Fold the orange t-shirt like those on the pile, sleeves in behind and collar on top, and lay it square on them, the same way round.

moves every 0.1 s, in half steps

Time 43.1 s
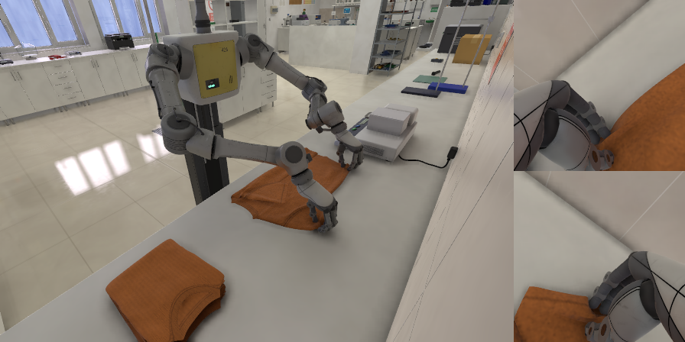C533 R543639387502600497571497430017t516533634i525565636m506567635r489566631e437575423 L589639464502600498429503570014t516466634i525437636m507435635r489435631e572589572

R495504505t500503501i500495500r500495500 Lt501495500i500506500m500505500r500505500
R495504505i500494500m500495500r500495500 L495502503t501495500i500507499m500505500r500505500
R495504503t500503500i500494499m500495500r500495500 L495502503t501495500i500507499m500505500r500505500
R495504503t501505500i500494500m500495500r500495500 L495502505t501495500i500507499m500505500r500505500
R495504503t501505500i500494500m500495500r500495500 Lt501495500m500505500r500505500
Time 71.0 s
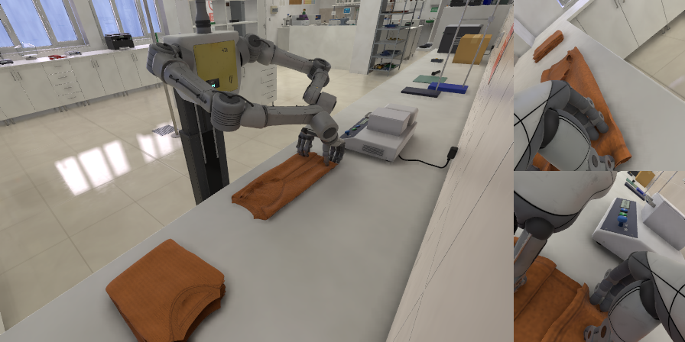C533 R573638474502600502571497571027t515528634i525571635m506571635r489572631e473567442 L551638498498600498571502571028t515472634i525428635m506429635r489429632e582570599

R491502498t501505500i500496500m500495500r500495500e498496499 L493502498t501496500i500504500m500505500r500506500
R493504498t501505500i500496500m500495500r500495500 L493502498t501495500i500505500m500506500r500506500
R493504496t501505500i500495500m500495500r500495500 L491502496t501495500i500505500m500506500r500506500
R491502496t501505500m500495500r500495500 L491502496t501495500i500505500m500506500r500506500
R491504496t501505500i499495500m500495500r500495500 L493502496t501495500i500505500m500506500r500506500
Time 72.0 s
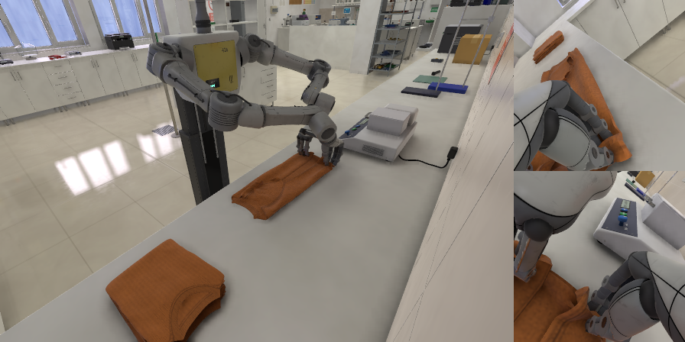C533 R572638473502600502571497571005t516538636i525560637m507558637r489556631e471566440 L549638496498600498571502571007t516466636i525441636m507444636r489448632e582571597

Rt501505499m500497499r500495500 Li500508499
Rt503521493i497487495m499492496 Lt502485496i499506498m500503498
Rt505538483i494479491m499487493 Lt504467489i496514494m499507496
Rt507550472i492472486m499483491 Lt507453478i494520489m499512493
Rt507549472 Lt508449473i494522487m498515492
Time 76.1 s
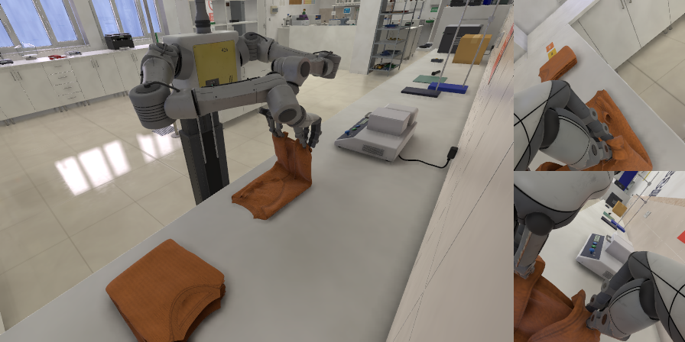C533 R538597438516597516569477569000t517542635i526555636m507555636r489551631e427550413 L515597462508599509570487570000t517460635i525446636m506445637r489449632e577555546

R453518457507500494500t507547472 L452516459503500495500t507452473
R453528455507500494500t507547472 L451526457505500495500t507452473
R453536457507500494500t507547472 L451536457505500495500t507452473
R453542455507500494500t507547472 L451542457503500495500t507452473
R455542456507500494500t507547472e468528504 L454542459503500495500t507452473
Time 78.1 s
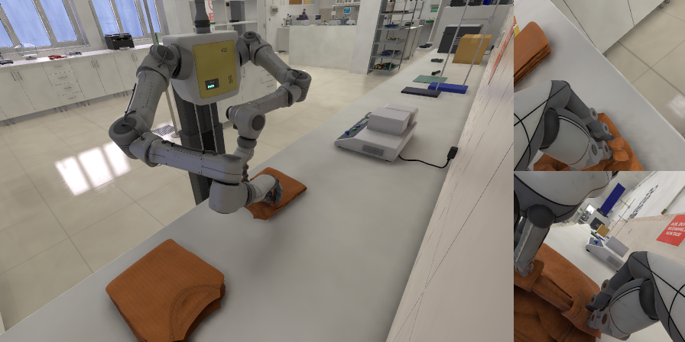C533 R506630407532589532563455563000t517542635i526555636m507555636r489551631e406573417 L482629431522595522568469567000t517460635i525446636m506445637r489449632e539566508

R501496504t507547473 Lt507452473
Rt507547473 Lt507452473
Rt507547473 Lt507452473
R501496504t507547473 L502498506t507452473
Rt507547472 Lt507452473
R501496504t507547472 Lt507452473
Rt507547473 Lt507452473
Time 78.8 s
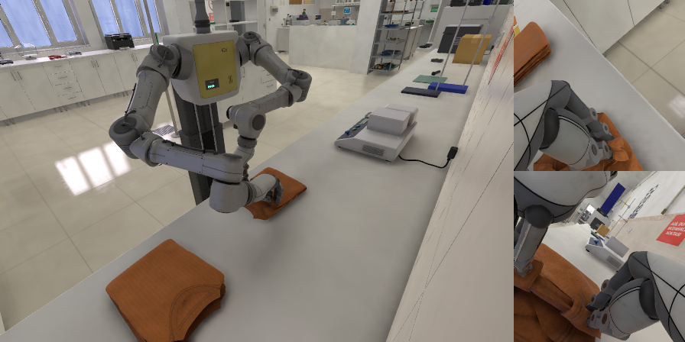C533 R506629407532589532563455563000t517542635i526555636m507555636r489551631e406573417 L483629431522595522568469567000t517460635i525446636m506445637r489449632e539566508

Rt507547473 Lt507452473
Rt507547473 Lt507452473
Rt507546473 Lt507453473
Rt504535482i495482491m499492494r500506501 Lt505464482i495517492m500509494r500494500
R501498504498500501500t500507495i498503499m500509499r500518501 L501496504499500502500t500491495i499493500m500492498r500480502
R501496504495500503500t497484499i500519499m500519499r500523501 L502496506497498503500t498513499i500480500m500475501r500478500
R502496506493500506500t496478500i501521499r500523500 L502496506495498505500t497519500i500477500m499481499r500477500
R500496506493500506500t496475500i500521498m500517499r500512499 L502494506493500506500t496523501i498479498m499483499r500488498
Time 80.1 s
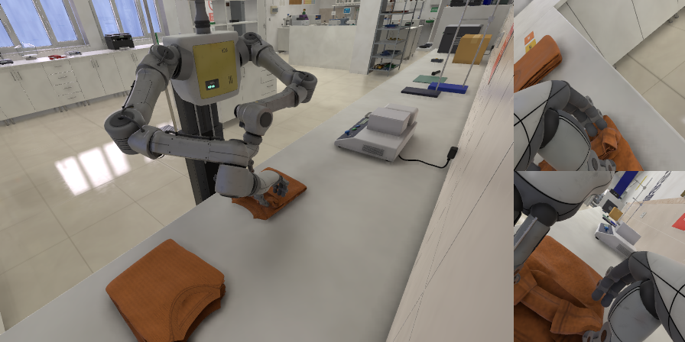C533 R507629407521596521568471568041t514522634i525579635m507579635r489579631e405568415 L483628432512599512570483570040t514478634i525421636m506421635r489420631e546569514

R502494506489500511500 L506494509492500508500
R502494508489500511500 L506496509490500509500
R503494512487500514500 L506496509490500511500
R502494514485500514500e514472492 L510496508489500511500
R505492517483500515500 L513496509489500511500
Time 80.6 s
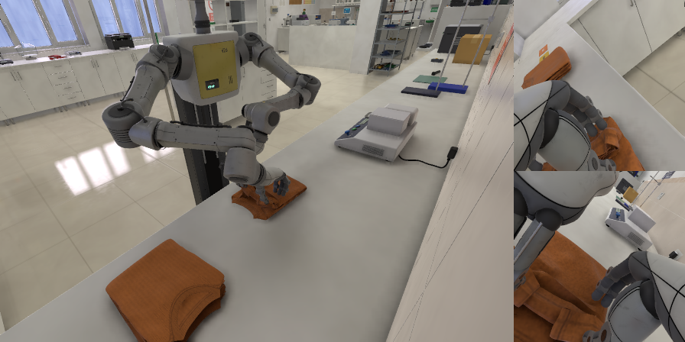C533 R507628409509599509570487570041t514522634i525579635m507579635r489579631e407562413 L485627433503600503571496571040t514477634i525421636m506421635r489420631e551573520

R506492521482500517500 L513496509489500513500
R504494522484500517500 L513496509489500511500
R503494518485500514500 L510496508488500509500
R501496512489500511500 L507500504492500508500
R500498508492500508500 L503502503494500508500
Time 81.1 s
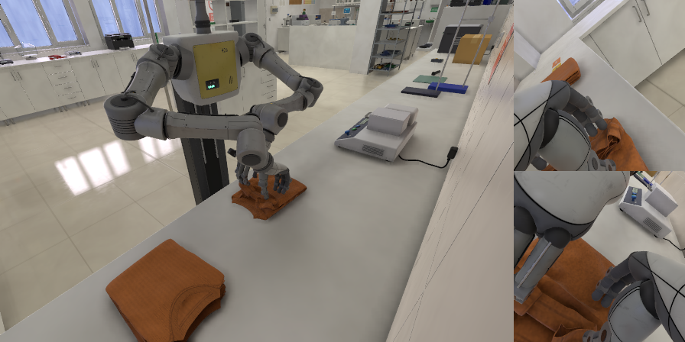C533 R507628412495600496571506570041t514522634i525579635m507579635r489579631e410556412 L488627434493600494571509570040t514477634i525421636m506421635r489420631e555579528

R500502506493500506500 L502504501495500505500
R500506506493500504500 L501506502495500503500
R499508504495500503500 L501508502497500503500
R497508503497500503500 L499510502
R497506503499500502500 L498508501499500502500
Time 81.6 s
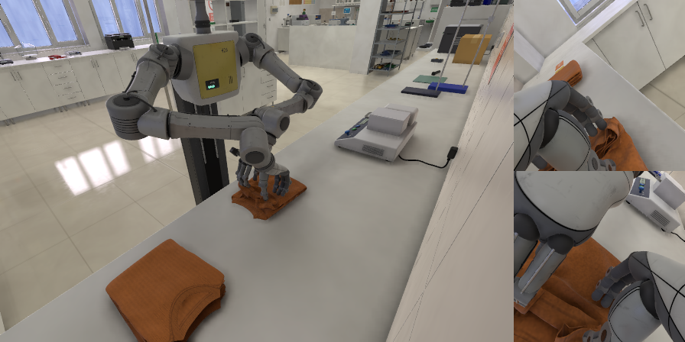C533 R507630412492599492570512570041t514522634i525579635m507579635r489579631e412556412 L488630433490599491570513570040t514477634i525421636m506421635r489420631e555581530

R499504502 L498504501
hold
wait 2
R498498501 L499498502
R496498499 L496500501
R493498498 L493500498
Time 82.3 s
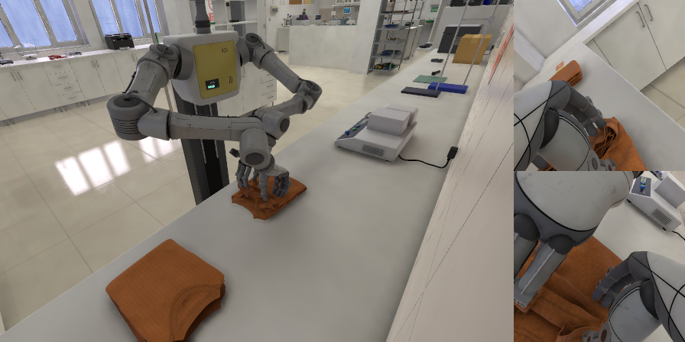C533 R506630412491599492570512570041t514522634i525579635m507579635r489579631e412556412 L487630433490599491570514570040t514477634i525421636m506421635r489420631e555582530

R490500494 L490500494
R487500491 L487500489
R484500488 L484502488
R484500486 L482502488
R484502486 L482502488
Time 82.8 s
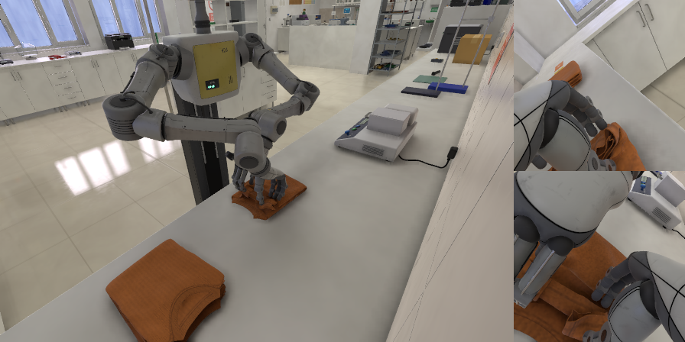C533 R503631409491599492570512570041t514522634i525579635m507579635r489579631e409556412 L484631430490599491570514570040t514477634i525421636m506421635r489420631e551582526

R482500488 L484500488
R482500488 L484500488
R484500488 L482500486
R484500488 L484500486
R484498486 L484500488
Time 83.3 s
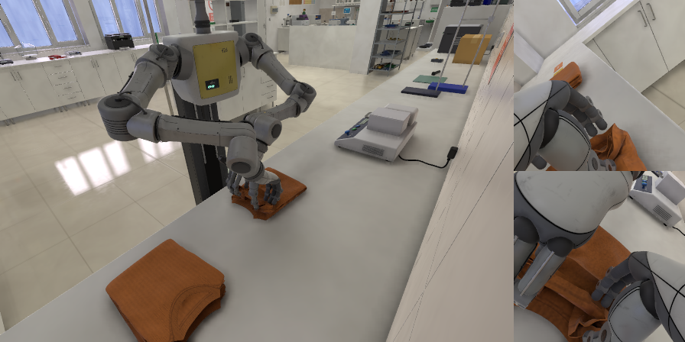C533 R498632404491599492570512570041t514522634i525579635m507579635r489579631e406556412 L479632425490599491570514570040t514477634i525421636m506421635r489420631e547582522

R484498486e498492499 L484498488
R484498486e498492499 L484498488
R484498486e496500501 L482496486
R482498486 L484498486
R482498486 L482498486
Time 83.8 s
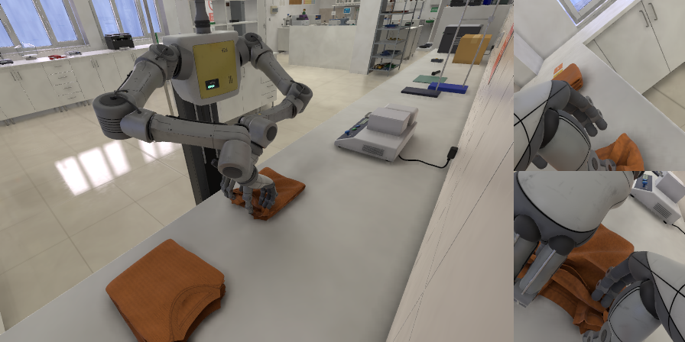C533 R494632400491599492570512570041t514522634i525579635m507579635r489579631e403555412 L475632421490599491570514570040t514477634i525421636m506421635r489420631e542581518

R482498486 L484498488
R484496488 L485494490
R487494489 L487492491
R487490491500500500500 L488490493499500498500
R490484492501500498500 L488486495501498498500
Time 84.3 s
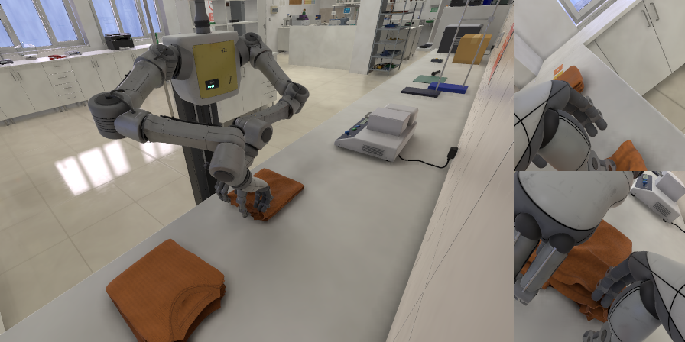C533 R490631396491599492570512570041t514522634i525579635m507579635r489579631e401554412 L471631417490599491570514570040t514477634i525421636m506421635r489420631e537580514

R492476492 L487478497501498498500
R496472493503500497500 L491472498501498498500
R499470496503500497500 L494472502503496497500
R501472498503500497500 L497472505503494497500
R505470497501502498500 L500470508503494497500
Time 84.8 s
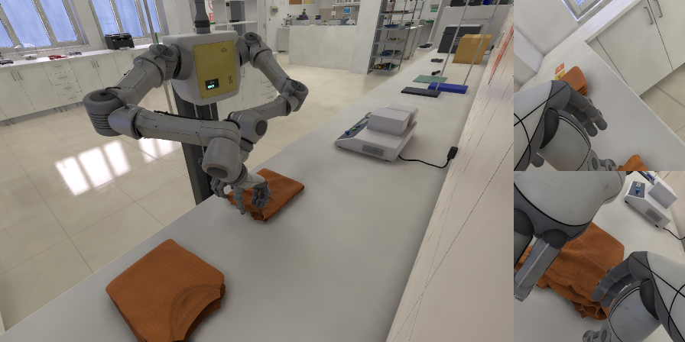C533 R489625393495600495571508570041t514522634i525579635m507579635r489579631e399552411 L469625416493600493568510572040t514477634i525421636m506421635r489420631e536577512

R507470496501504498500 L504470514503492497500
R508468498503504497500 L507468517503488497500
R510468497503504497500 L510468520503486497500
R514466496501506498500 L511466524503484497500
R516466498501508498500e515482496 L516466529503482497500
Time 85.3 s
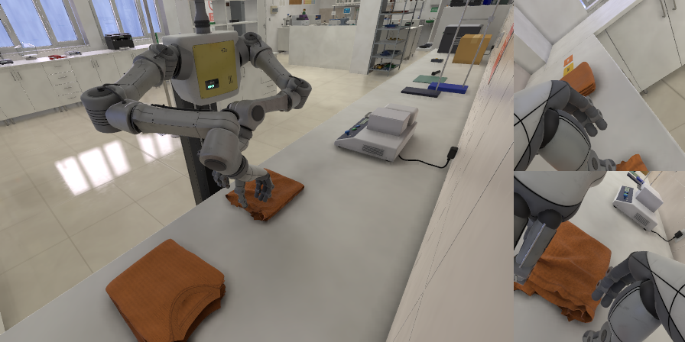C533 R491618391497600497573504568041t514522634i525579635m507579635r489579631e400549411 L470618419496600496561506579040t514477634i525421636m506421635r489420631e540574513

R516464498501508498500e515482496 L519464532503480497500
R518460497503508497500 L519464534506478498500
R518462499503508497500 L522464536506476498500
R519466501501508498500 L519466534503478497500
R517472502501506498500 L518472528503482497500
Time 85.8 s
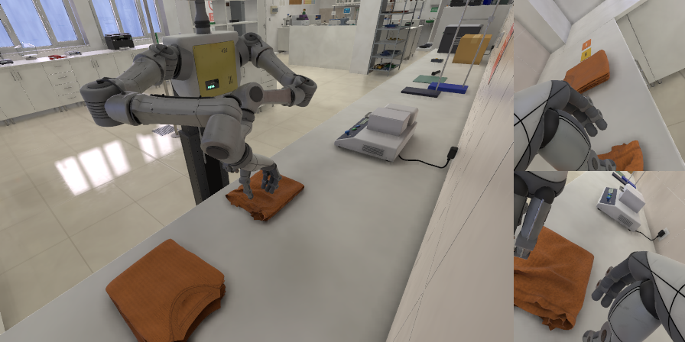C533 R496608390499600500579501562041t514522634i525579635m507579635r489579631e401545410 L477607428499600499542502591040t514477634i525421636m506421635r489420631e546574517

R513480501501504498500 L512480522503488497500e511486503
R507488502 L508488514502494499500
R503492503 L505494509502498499500
hold
hold
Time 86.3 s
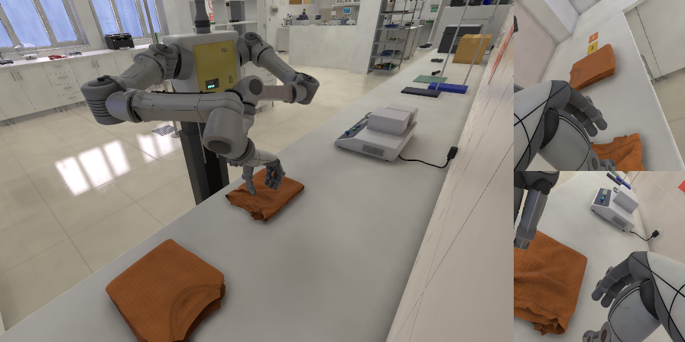C533 R498605390500600500580500560041t514522634i525579635m507579635r489579631e402544410 L479605431500600500536500593040t514477634i525421636m506421635r489420631e548572518

L499498502
hold
hold
B499498502
B497492507
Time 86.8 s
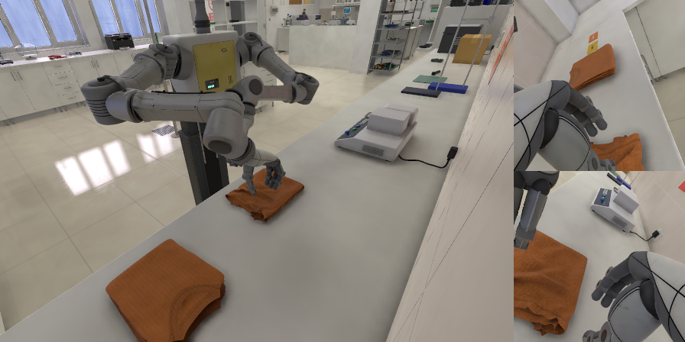C533 R499605390500600500579500561041t514522634i525579635m507579635r489579631e402544410 L479605431500600501536500593040t514477634i525421636m506421635r489420631e548572517

B494483516
R496498501 B490474525
B487466532
B484458538
B482451545
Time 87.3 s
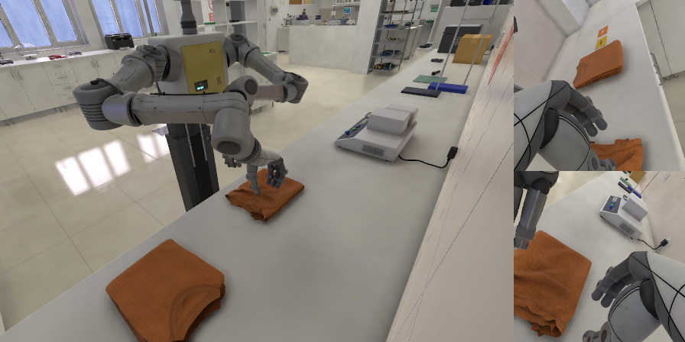C533 R501605391500600500572500569041t514522634i525579635m507579635r489579631e403544401 L476605429500600500525500597040t514477634i525421636m506421635r489420631e537572522

B481446550
B480442554
B479440557
B478438559
B478438558
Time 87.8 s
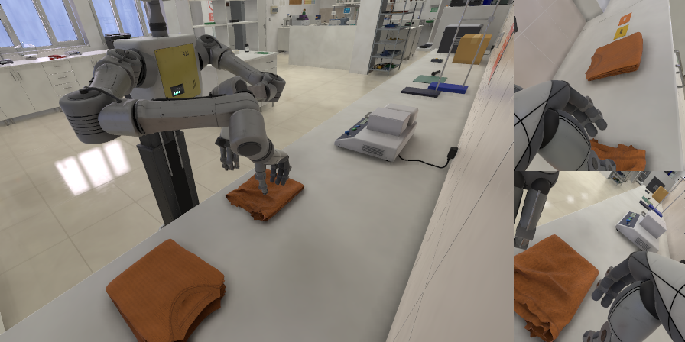C533 R505605392500600500558500582041t514522634i525579635m507579635r489579631e407544383 L473605426500600501507500600040t514477634i525421636m506421635r489420631e514572529

B478439557
B479442555
B481446551
B483451545
B484457540
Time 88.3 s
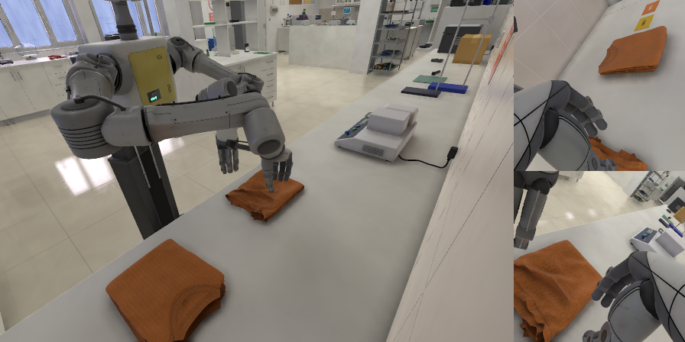C533 R508605395500600500539500592041t514522634i525579635m507579635r489579631e415544367 L471605421500600500486499599040t514477634i525421636m506421635r489420631e490572531

B487465533
B490473526
B493482517
B496491509
hold
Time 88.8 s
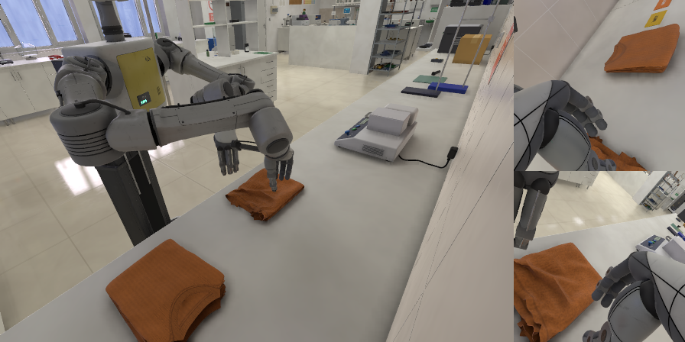C533 R509605396500600500533500595041t514522634i525579635m507579635r489579631e419544360 L470605419500600500479499598040t514477634i525421636m506421635r489420631e480572530

hold
hold
hold
R496498499500502500500
hold
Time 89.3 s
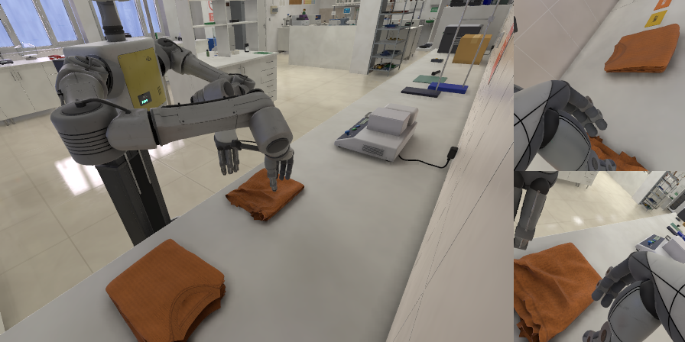C533 R509605396500600500533500594041t514522634i525579635m507579635r489579631e418544360 L470605419500600500479499598040t514477634i525421636m506421635r489420631e480572530

hold
hold
L499498504500498500500
R501498504 L500498506500496500500
R504498507 L501498510500494500500
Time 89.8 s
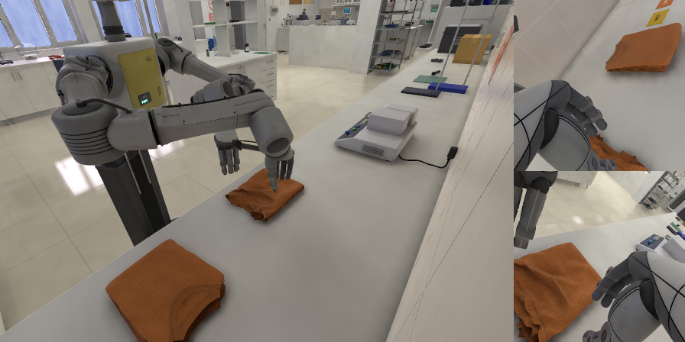C533 R510605396500600500533500594041t514522634i525579635m507579635r489579631e419544360 L470605420500600501477499597040t514477634i525421636m506421635r489420631e480572530

R505498511 L502498516500490500500
R508498514500502500500 L505498519500486500500
R512498515 L508498523500482500500
R515498519500502500500 L509498527500478500500
R516500521498502501500 L511500532499476498500
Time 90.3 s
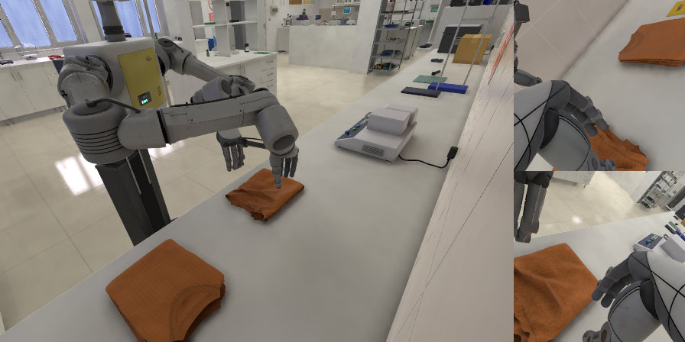C533 R514605400499600501535500594041t514522634i525579635m507579635r489579631e422545362 L473605425499600500461500592040t514477634i525421636m506421635r489420631e480574533

R516500523498504501500 L511500534499474498500
R519500524 L514500536500470500500
R519500526500502500500 L514500536500468500500
R519502526500504500500 L515502533502470499500
R517502526 L517502533502470499500
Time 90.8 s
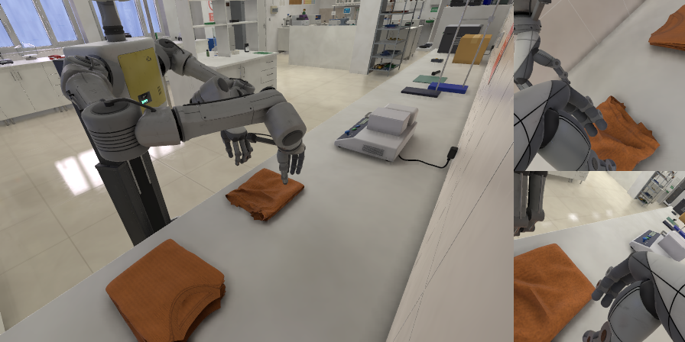C533 R519606406498600500538500593041t514522634i525579635m507579635r489579631e427546366 L477605434499600500438500578040t514477634i525421636m506421635r489420631e479579538

R517502526500502500500 L517502533502468499500
R517502526498504501500 L517502531500468500500
R515504527 L516502529500470500500
R515504525500502500500 L518502528502470499500e499504502
R515504525500502500500 L520502528501468498500e498502501
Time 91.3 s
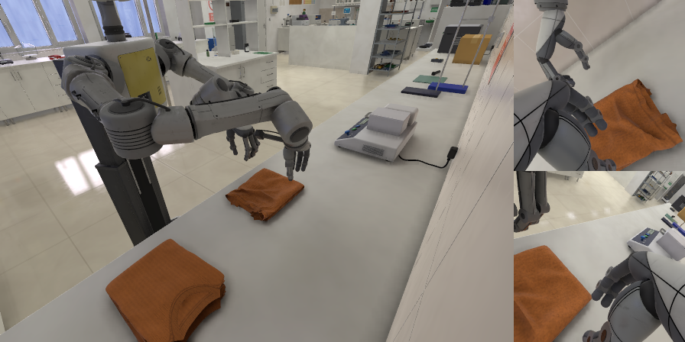C533 R524608412498600500540501592041t514522634i525579635m507579635r489579631e432548370 L482606442499600500417499556040t514477634i525421636m506421635r489420631e478582540

R515504525498504501500 L521502525499468498500
R513504525 L523504523500470500500
R514506527500504500500 L523506523502468499500
R514506527500504500500e525500522 L525508522500466500500
R514508529 L525510524500466500500
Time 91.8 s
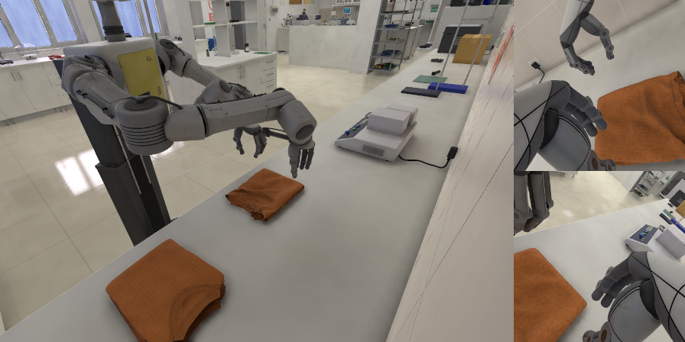C533 R529610419497600499543502590041t514522634i525579635m507579635r489579631e437548375 L489609448499600499404499528040t514477634i525421636m506421635r489420631e476585539

R512508530498502501500 L525512524500466500500
R510512530499504502500 L527512524498466501500e495506497
R510514530 L525516522498466501500e502494501
R510514530498502501500 L527518522498466501500e507488502
R508514531498504501500 L526518520499468502500e502496499
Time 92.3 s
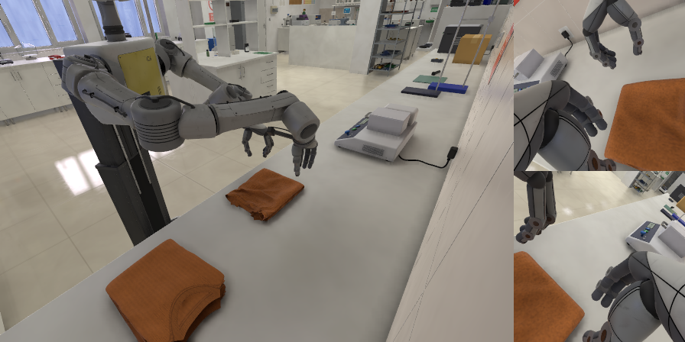C533 R532614426495600498545504589041t514522634i525579635m507579635r489579631e442550380 L497613453498600498400498497040t514477634i525421636m506421635r489420631e475586539

R506514529499504502500 L524518520499468502500e497504497
R505516528 L522520519496470501500e500500500
R502518524501502502500 L521520517496472501500e507492502
R502518524501504502500 L521520515498474501500e502496499
R501518520499504502500 L518520514498476501500e497504495
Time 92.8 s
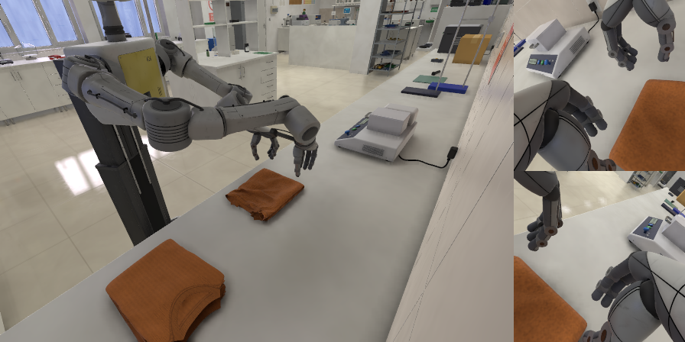C533 R534619432492600498548505588041t514522634i525579635m507579635r489579631e445552385 L503619457497600495405496470040t514477634i525421636m506421635r489420631e476586539

R501520518499504502500 L517522510496478501500e499500498
R499522519 L515522508496480499500e504494499
R498522517501502502500 L514520507496482499500e503494497
R497520513501504502500 L512520505496486501500e499500496
R497516511 L509518504496490501500e497504495
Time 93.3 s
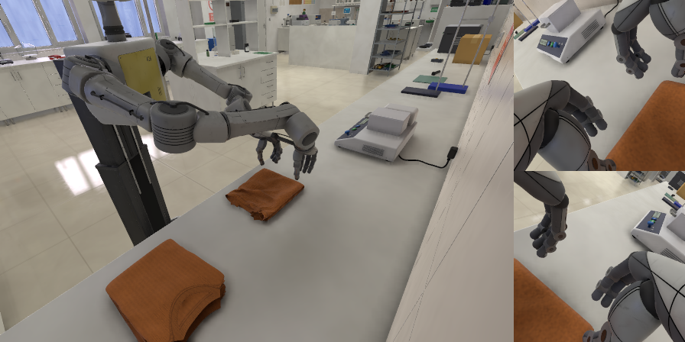C533 R534626436490599499550506586041t514522634i525579635m507579635r489579631e447555388 L508626458498600491411494455040t514477634i525421636m506421635r489420631e475586539

R496512509 L507512502498492499500e499498496
R498510507498500501500 L504508501498494499500e503492497
R497506505 L502506501498496501500e508488498
R497502505500502500500 L501504504498496501500e508488500
Le506490500
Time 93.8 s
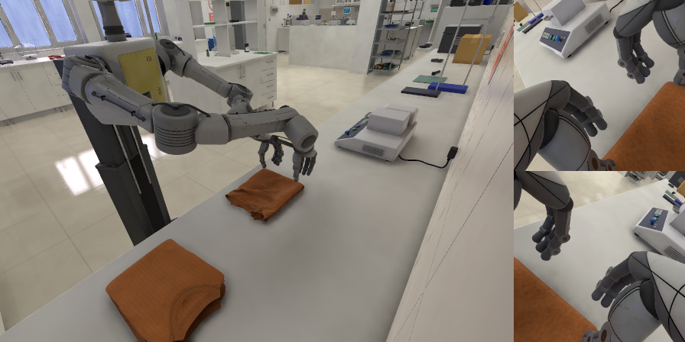C533 R534628437489599499551507586041t514522634i525579635m507579635r489579631e447557389 L509628458499599489413493451040t514477634i525421636m506421635r489420631e476585539

R497496503500500500500 L499498502500500500500
hold
hold
R499500502
R499502502 L497502503
R497504503 L496506501
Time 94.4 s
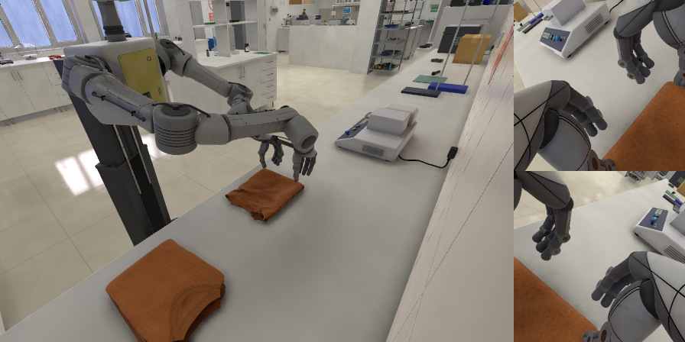C533 R534628437489599499551507586041t514522634i525579635m507579635r489579631e447557389 L509628458498599489413493451040t514477634i525421636m506421635r489420631e477584539

R497508503 L498510501
R496514501 L498512501
R496516501 L496516501
R497518503 L496520501
R497522503 L499522502
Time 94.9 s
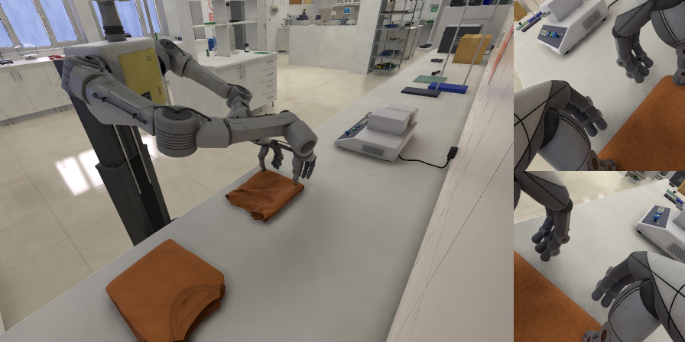C533 R534633437489599499551507586041t514522634i525579635m507579635r489579631e447559390 L509633458498599489413493451040t514477634i525421636m506421635r489420631e475586539

R497520503 L498520501
R497518503 L498518501
R496514501 L496514501e501496498
R496510501 L496512501e508488500
R497506503 L499506502e510484499
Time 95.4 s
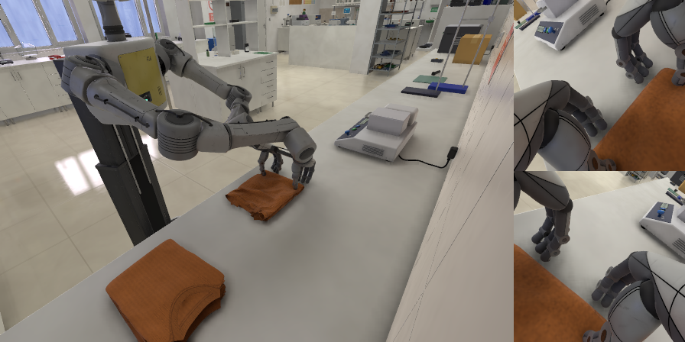C533 R533637437489599498551507586040t514522634i525579635m507579635r489579631e447562392 L508637457498599489413493451040t514477634i525421636m506421635r489420631e475586539

L499502502e508486498
R499500502 L499502502
Rt500501501
hold
hold
hold
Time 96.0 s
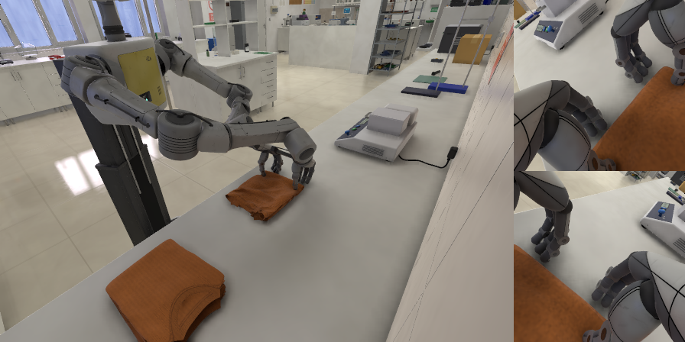C533 R534638437489599498551507586040t514523635i525579635m507579635r489579631e447563392 L508638457498599489413493451040t514477634i525421636m506421635r489420631e476585539

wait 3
Rt500501499 Lt500501500
Rt501504499i500499500m500499500r500499500 Lt500499500i500502500m500501500r500501500
R496500501t501506500i500495500m500495500r500495500 L498500501t501496500i500506500m500504500r500504500
R496500499t501505500 L496500501m500505500
R495500497i500495500m500495500r500495500 L494500500t501496500i500506500r500504500
Rt501505500i500495500m500495500r500495500 L494500500t501496500i500506500m500505500r500504500
R496502499i500495500m500495500r500495500 L496500499t501496500i500506500m500504500r500504500
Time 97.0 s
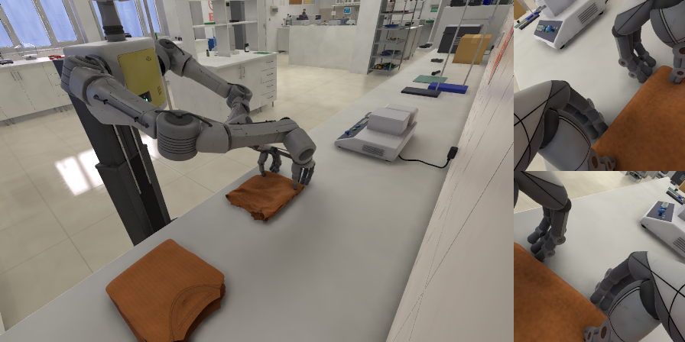C533 R533638436489599498551507586029t515527634i525573635m507572635r489573631e447563392 L508638457498599489413493451029t515473634i525429636m506427635r489426631e476585538

R493500498t501505500i500495500m500495500r500495500 L496500499t501496500i500506499m500504500r500504500
Rt501506500i500495500m500495500r500495500 L496500499t501496500i500507499m500505500r500504500
R496502499t501505500i500495500m500495500r500495500 L494500500t501496500i500506500r500504500
R495502497t501506500i500495500m500495500r500495500 L494500500t501496500m500505500r500504500
Rt501507500i500495500m500495500r500495500 L494500500t501495500i500506500m500505500r500504500
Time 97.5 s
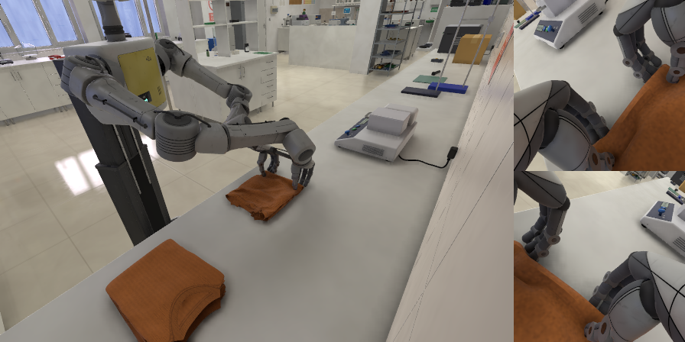C533 R532638435489599498551507586017t515532635i525565636m507565635r489565631e446563390 L507638456498599489413493451018t515469634i525436636m506434635r489432631e476585538

R495502497t501507500i500494500m500495500r500495500 L496502499t501495500i500508499m500505500r500504500e503494495
R495502497t501508500i500494500m500495500r500495500 L496502499t501495500i500508499m500505500r500504500e507488496
Rt500502499i500493500m500494500r500495500 Lt501495500i499509499m500505500r500504500e505490497
Ri499492499m500494499r500495500 L496502501t501494500i499508499m500506500r500504500
Ri499491498m500493499r500495500 Lt500498500i499509498m500506500r500504500
